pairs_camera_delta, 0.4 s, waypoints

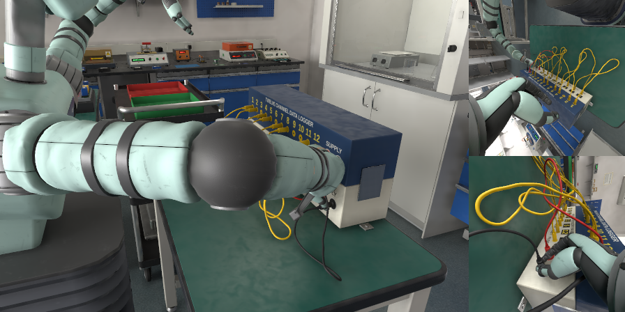R 200 108 769, 54 66 52, -30 -42 86, 1, tips 14 30 104, 14 50 105, 6 38 52. L -136 -382 1035, 52 46 72, -32 -68 66, 9, tips 13 -24 104, 13 -55 105, 5 -37 62. Base. Camera 458, -1 -92 -39

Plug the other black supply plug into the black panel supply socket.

R: position x=+6 y=+0 z=+2 rotation rx=+0.0 ry=-0.2 rz=-0.1 grip=-1 thumb thumb_x=+1 thumb_y=+16 thumb_z=-6 index index_x=+2 index_y=-16 index_z=-6 middle middle_x=+0 middle_y=-1 middle_z=+1 | L: position x=+1 y=+0 z=+0 rotation rx=-0.2 ry=-0.2 rz=+0.1 thumb thumb_x=+0 thumb_y=+1 thumb_z=+0 index index_x=+0 index_y=+0 index_z=+0 middle middle_x=+0 middle_y=+0 middle_z=+0 | base forward=+0 left=+0 turn_left=+0.0
